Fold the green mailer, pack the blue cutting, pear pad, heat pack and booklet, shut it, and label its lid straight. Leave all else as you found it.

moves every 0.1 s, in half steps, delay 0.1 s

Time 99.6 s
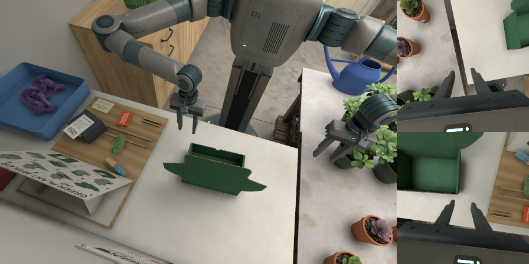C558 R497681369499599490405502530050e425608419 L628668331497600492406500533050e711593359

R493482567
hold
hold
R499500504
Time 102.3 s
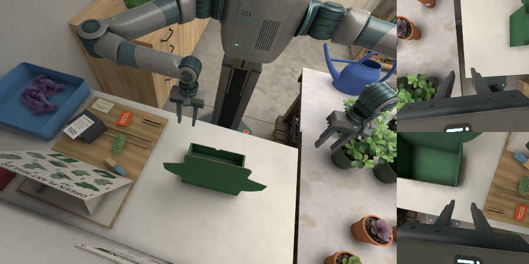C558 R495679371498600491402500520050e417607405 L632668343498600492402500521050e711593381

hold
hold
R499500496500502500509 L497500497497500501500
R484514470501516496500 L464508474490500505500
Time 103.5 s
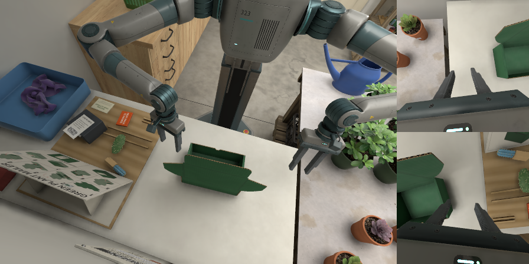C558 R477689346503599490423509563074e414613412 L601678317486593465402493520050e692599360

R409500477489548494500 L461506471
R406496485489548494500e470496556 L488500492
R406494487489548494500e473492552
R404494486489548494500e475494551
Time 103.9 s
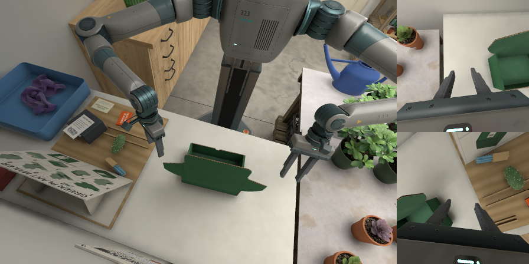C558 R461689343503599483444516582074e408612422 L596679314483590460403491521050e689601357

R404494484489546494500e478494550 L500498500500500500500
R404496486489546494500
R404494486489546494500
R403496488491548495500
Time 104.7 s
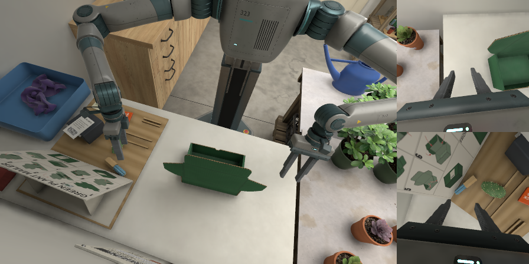C558 R428688338498596472497528596074e403611437 L596679313483590460403491521050e689601357

R407510488491546495500e496498513
R427548492492536498500
R451578495494524498500
R477572499
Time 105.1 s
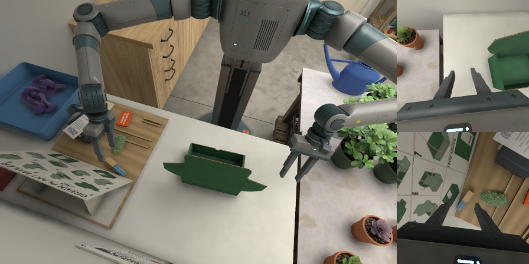C558 R415695336494595469519532593074e402613439 L596679313483590460403491521050e689601357

R492542499
hold
hold
hold
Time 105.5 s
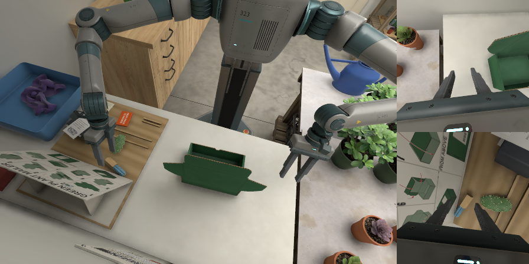C558 R414700336493595468521532592074e403615439 L596679313484590460403491521050e689601357

hold
R501498503
hold
L504500501
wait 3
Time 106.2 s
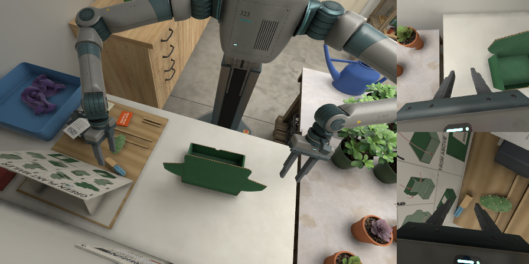C558 R414700336493595468521532592074e403615439 L596679313483590460403491521050e689601357

hold
R500498500500516500500
R501496498500530500500
R501496496500540500500
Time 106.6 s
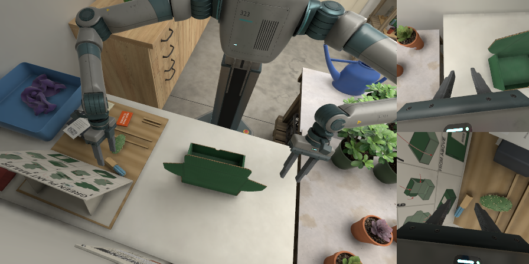C558 R414700336491595469528532591074e403615438 L596679313484590460403491521050e689601357

R499496496499544502500 L502498501
R499498497499546502500
R499498497499544502500
R500498500500530500500
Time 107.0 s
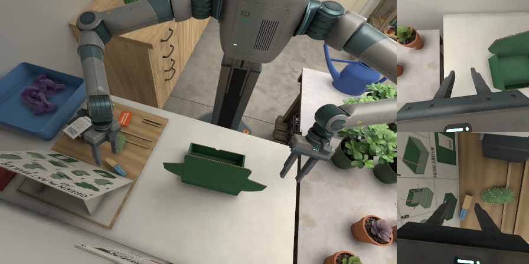C558 R413700335483595472550533580074e404617434 L596679313484590460403491521050e689601357

R500498500500516500500
hold
hold
R501496503
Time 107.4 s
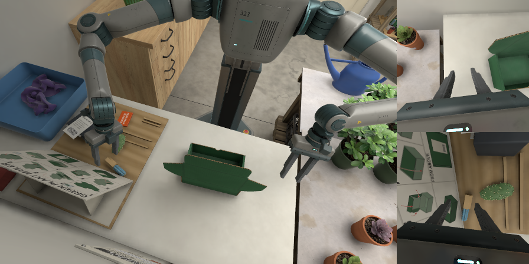C558 R413700335481595474555532577074e405617433 L596679313483590460403491521050e689601357

hold
R505510506500500500496
R507536511e504510495
R507558511500498500496
R499566502
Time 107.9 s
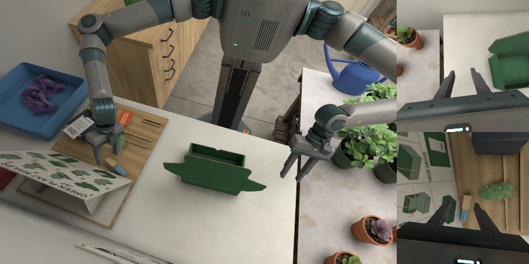C558 R414705336481595474555532577066e405619433 L596679313483590460403491521050e689601357

R497556495500500500496
R495536494
R498520499500500500496
hold
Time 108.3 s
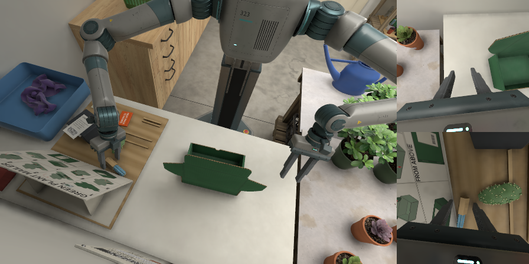C558 R413713335481595474555532577058e406622431 L596679313484590460403491521050e689601357

R502500501497500501496
hold
R502498501500500500496
hold
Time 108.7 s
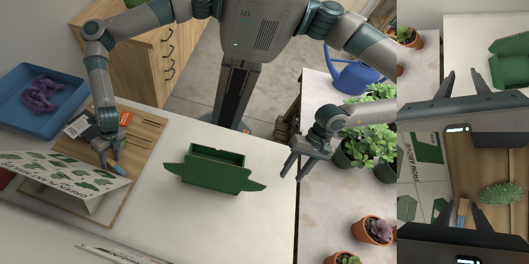C558 R413714335481594473555533577050e406622431 L596679313483590460403491521050e689601357

R501498503500500500496
hold
R501498503500500500496
hold
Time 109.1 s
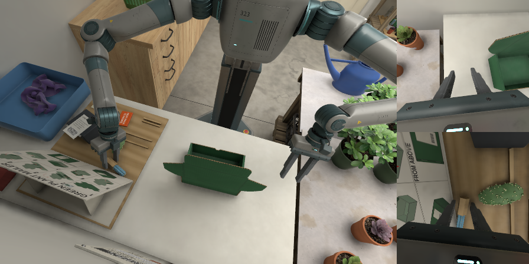C558 R413714335481595474555533577042e406622431 L596679313483590460403491521050e689601357

R501498503500500500496
hold
R501496503500500500496
hold
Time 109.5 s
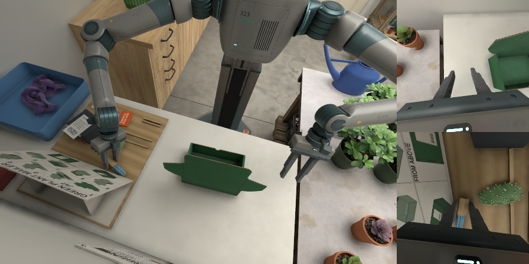C558 R413714335481595474555532577034e406622431 L596679313484590460403491521050e689601357

R502498501500500500496
hold
R502498501500500500496
hold
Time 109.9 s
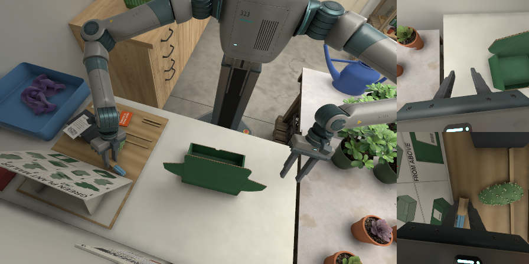C558 R413714335481595474555532577029e406622431 L596679313483590460403491521050e689601357

hold
R501498503500500500506
R501492503
R501480503
R499460502
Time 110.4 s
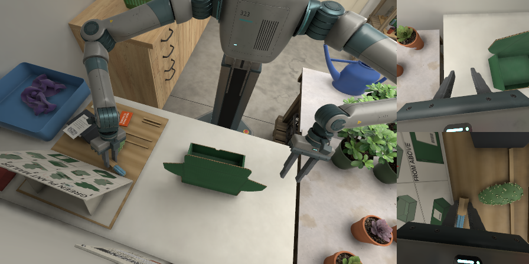C558 R413713335481595474555532577028e406622431 L596679313484590460403491521050e689601357

R500434500500500500506
R502414501e491462503
R501406503 Le497494497
R501420503
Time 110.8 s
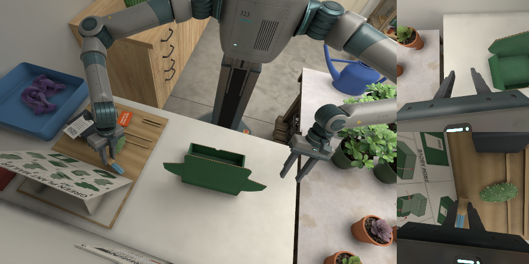C558 R413703335481595474555532577027e405617433 L596679313484590460403491521050e689601357

R501450503500500500500
hold
hold
hold
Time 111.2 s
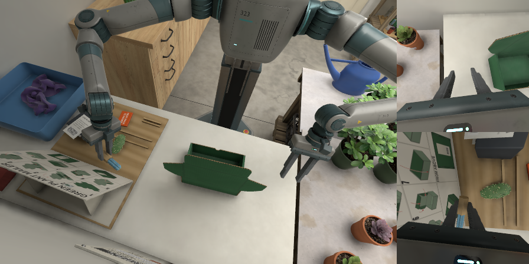C558 R413695335481595474555532577027e404614434 L596679313484590460403491521050e689600357

R501496503
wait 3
R502496501
hold
hold
R519470506502490501500
R537448508503480503500
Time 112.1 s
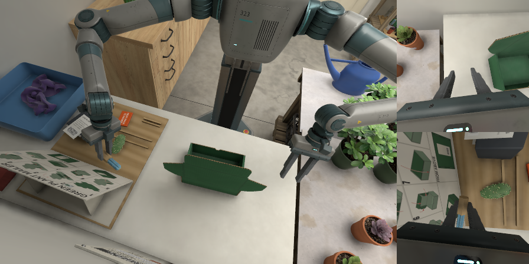C558 R413694335481595474555532577027e404614434 L596679313484590460403491521050e689600357

R557448512505466504500
R571470514508458502500
R577492514510454503500
R580498513510452503500
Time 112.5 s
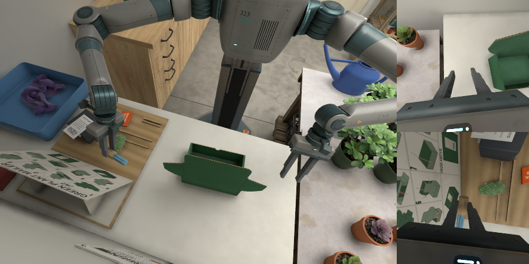C558 R423688336485595473538531587027e404612433 L596679313483590460403491521050e689600357

R579500515510452503500
R581500515510452503500
R581500517510452503500
R581500515510452503500e512500468
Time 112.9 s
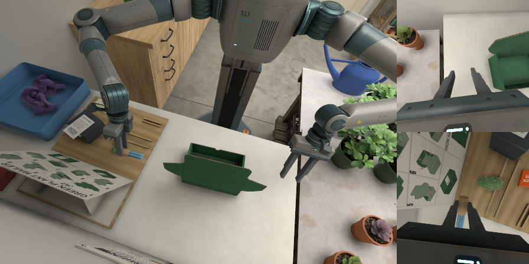C558 R436688338490596475512526596027e405612430 L596679313484590460403491521050e689600357

R579500516510452503500e512498468
R581500515510452503500e513498466
R581502517510452503500e516504463
R581502517510452503500e516502461
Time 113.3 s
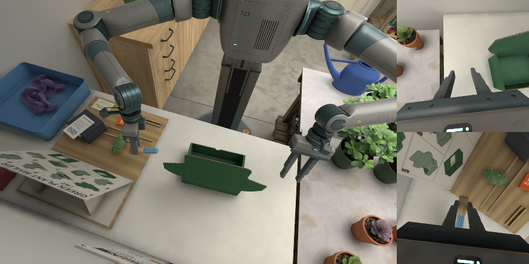C558 R449688341494597478484521596027e407612425 L596679313484590460403491521050e689600357

R579500516510452503500
R579500516510452503500
R579500516510452503500
R579500516510452503500
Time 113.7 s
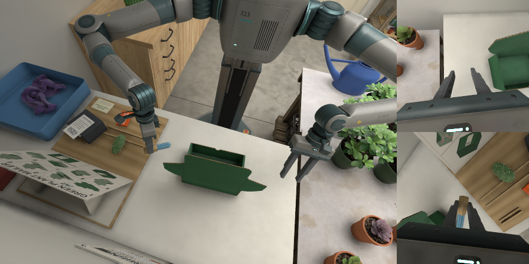C558 R463689343498598482457515589027e410612419 L596679313484590460403491521050e689600357

R581500517510452503500
R582500513510452503500
R594502502508452502500e546500428
R607502492508454502500
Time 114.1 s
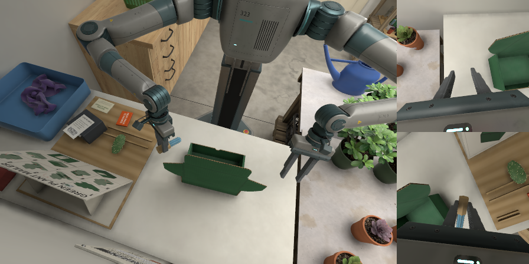C558 R476689345500599488433509574027e415613409 L596679313484590460403491521050e689600357

R621502475508458502500
R627502463508462502500
R631502451506466502500
R629502449506470502500
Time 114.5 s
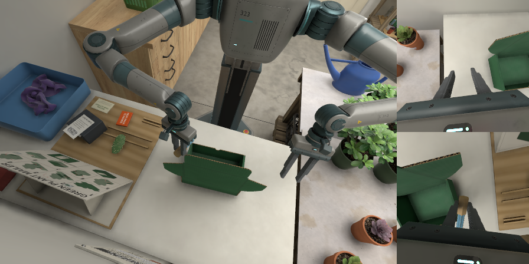C558 R496690340501600493417505556027e429614392 L596679313484590460403491521050e689600357

R630502447504470501500e614506404
R628502446504470501500e619498410
R628502446504470501500e625498416
R629502444504472501500
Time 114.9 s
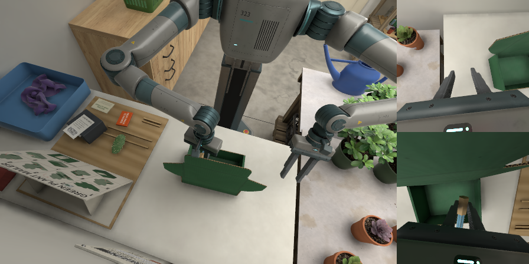C558 R518691330501600497408502540027e448615376 L596679313484590460403491521050e689600357

R626504446504472501500
R621512448504474501500
R592542462502480501500
R560574477500486500500
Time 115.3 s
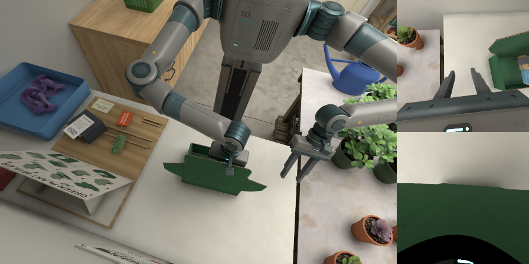C558 R539693321500600500403500525027e470617366 L597679313483590460403491521050e689600357

R526598491
R507606498e530558505
R497588501
R497562503498500499511
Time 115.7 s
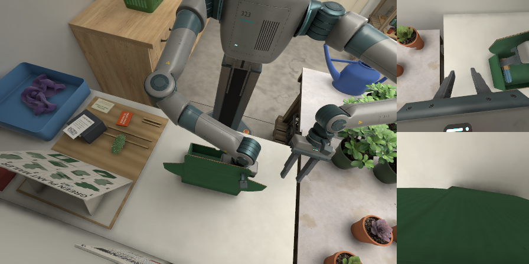C558 R545709318500600501402500520027e476626366 L596679313483590460403491521050e689600357

R499532504
hold
hold
hold
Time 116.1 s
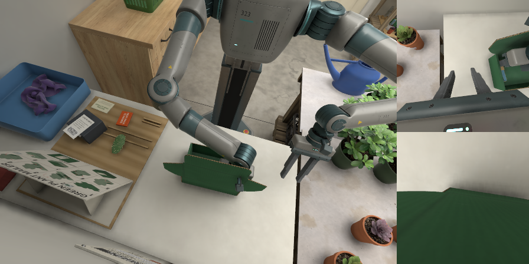C558 R545715318500600500402500520038e477628367 L597679313483590460403491521050e689600357

hold
hold
hold
R496498501
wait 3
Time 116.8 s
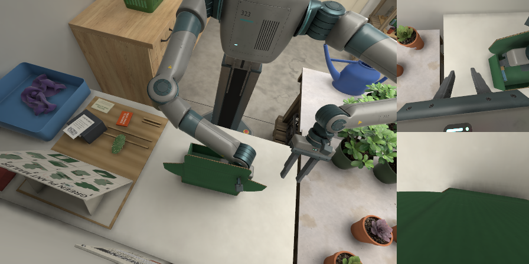C558 R544715318500600500402500520038e476628367 L597679313483590460403491521050e689600357

R497462503
R497424503
R497384503
R487372508500500500511e476428490
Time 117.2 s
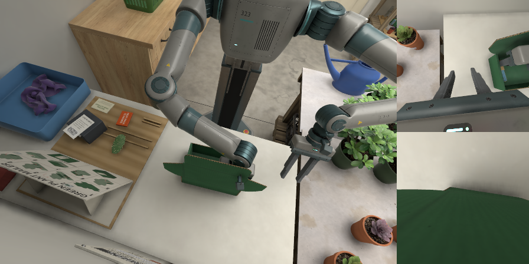C558 R544705318500600500402500520038e474623366 L597679313483590460403491521050e689600357

R455392523
R416426539500498500514
R387462552
R373482558502496501511
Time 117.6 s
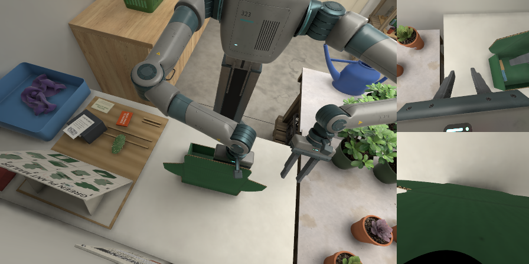C558 R533690323500600499402500520060e461615369 L597679313483590460403491521050e689600357

R367494561e384492562
R367498563502498501511e386490569
R367498563502498501500e390490574
R369498563502498501510e392492583
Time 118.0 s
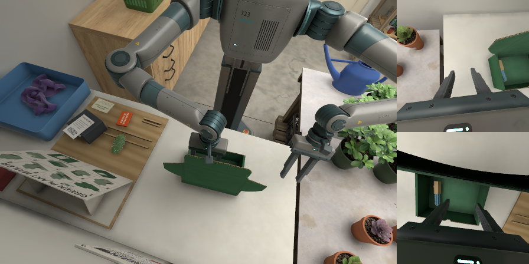C558 R511690333500600499402500518082e441613381 L596679313483590460403491521050e689600357

R367498561502496501500e399494588
R366498558502496501506e403492593
R365500556502496501500e411490596
R364498551502496501500e416486599
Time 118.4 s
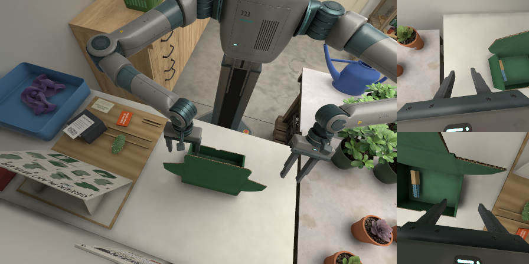C558 R489690343500600500401500516098e424611397 L596679313483590460403491521050e689600357

R362498545500496500500
R360498538500494500500
R359498533500492500500
R359498529502492501503
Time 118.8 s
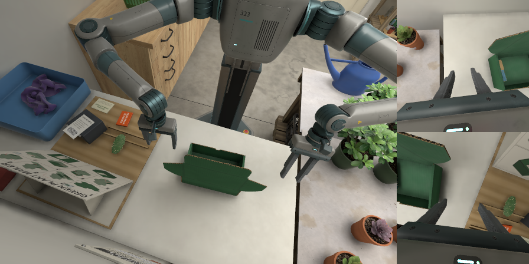C558 R465690350501600500401501513098e411609415 L596679313483590460403491521050e689600357

R359498529501492503500
R359500527499492502500e465484577
R359500529499492502500
R359498529500494500500
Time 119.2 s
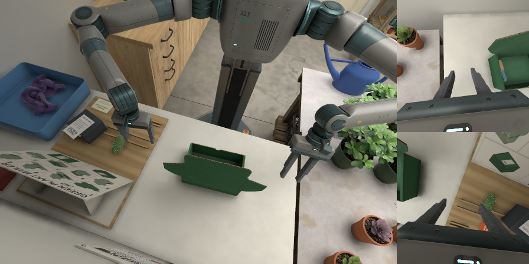C558 R441690354500600500400500508101e404607430 L596679313483590460403491521050e689600357

R359502529500494500500
R366514527499494502500
R395550519499494502500
R431580514
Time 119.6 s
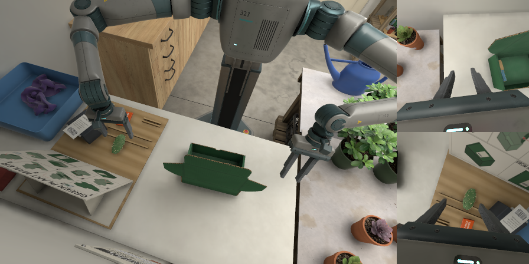C558 R419693359501600500400501504101e401607441 L596679313483590460403491521050e689600357

R466572508
R488542505
hold
hold
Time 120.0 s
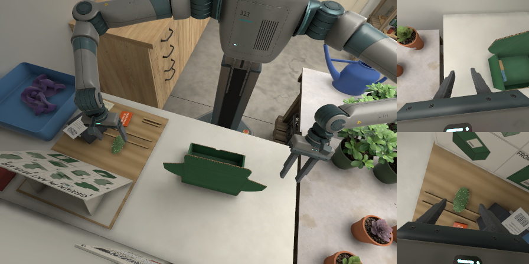C558 R414702359501600500400501503101e401610441 L596679313484590460403491521050e689600357

hold
hold
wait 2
R506498500
hold
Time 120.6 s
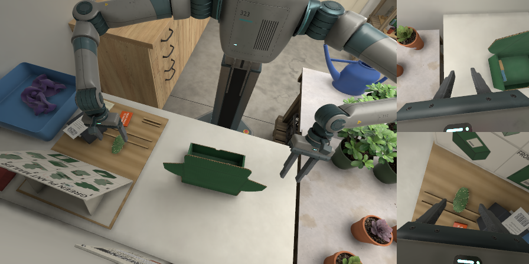C558 R414702360500600500400500503101e401610441 L596679313484590460403491521050e689600357

hold
hold
R502498501
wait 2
R505518504500514500497e503504490
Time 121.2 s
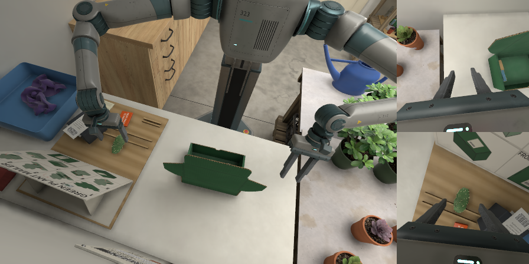C558 R415702359500600500400500503101e402610440 L596679313484590460403491521050e689600357

R508538507500528500500e505508485
R508558507500528500497
R507566504500520500497
R503554503500510500497
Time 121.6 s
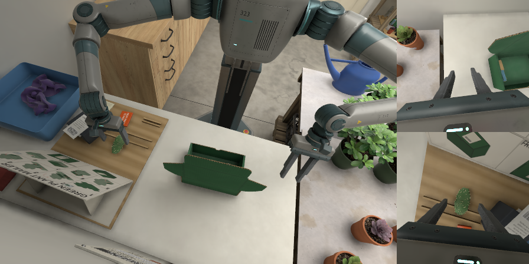C558 R416709360500600500401500516095e402613439 L596679313484590460403491521050e689600357

R503534503499504502497
R501514503499500502497
R501502503499500502497
R501498503500500500497
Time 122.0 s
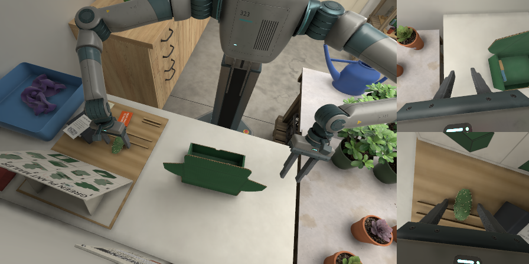C558 R416715360500600500402500518089e403614437 L596679313484590460403491521050e689600357

R502498501500500500497
R502498501500500500497
R502498501500500500497
R501498503500500500497
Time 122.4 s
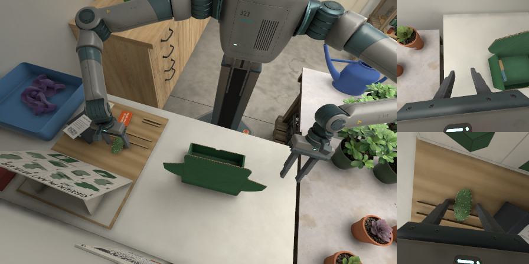C558 R416715360500600500402500518083e403615437 L596679313484590460403491521050e689600357

R501496503498500499497
R501496503498500499497
R499496502500500500497
R501498503500500500497
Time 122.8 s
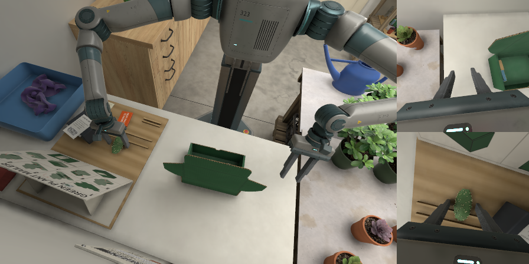C558 R416715360500600500402500519077e403614438 L596679313484590460403491521050e689600357

R502498501500500500497
R502498501500500500497
R501498503500500500497
R501498503500500500497
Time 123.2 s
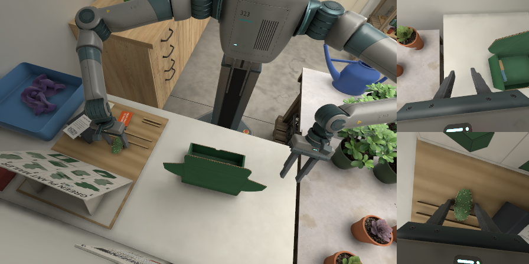C558 R416715360500600500402500518071e403615438 L596679313484590460403491521050e689600357

R501498503500500500497
R502498501500500500497
R502498501499500502497
R502498501499500502497
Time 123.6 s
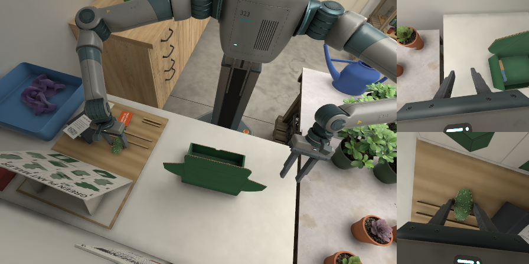C558 R416715360500600500402500518065e403615438 L596679313484590460403491521050e689600357

R501498503500500500497
R501496503500500500497
R501496503500500500497
R501498503500500500497
